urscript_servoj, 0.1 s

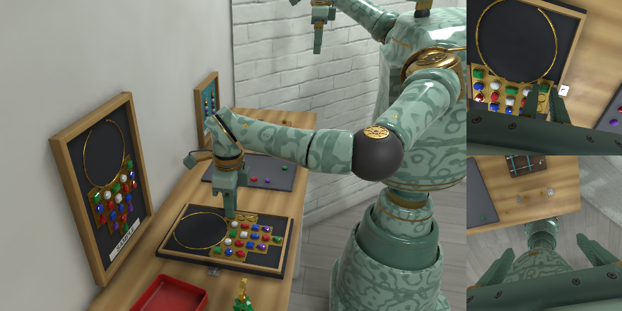R joints 125 32 -79 117 -101 126 -133, 334 -100 300, 0 0 -100, 0 -100 0, 110. L joints 76 67 -71 89 117 -109 56, 488 442 40, -1 0 -100, 1 -100 0, 19. Torso joints 324. Base. Camera 301 1080 558, 23 -84 -49, -97 -25 -4
servoj([2.1882, 0.5500, -1.3776, 2.0375, -1.7601, 2.1924, -2.3293]) # right
rq_move(0) # right
servoj([1.3330, 1.1611, -1.2435, 1.5453, 2.0393, -1.8985, 0.9775]) # left
rq_move(211) # left
set_torso([0.324])
set_base([0.000, 0.000, 0.0000])

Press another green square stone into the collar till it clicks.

servoj([1.3325, 1.1601, -1.2436, 1.5436, 2.0385, -1.8981, 0.9768]) # left
rq_move(255) # left
set_base([0.000, 0.000, 0.0003])
